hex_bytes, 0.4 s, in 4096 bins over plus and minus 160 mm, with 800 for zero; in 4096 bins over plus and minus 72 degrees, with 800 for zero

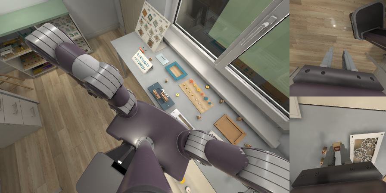R 534 729 -224, 1 100 -1, -73 1 68, 21. L -332 688 277, 0 100 -1, 49 -1 -87, 32. Base. Camera 815, 0 93 36, 100 0 0

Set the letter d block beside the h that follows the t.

46FC997A57FC7FA6BFFFF8027F9803800800800A95800800800
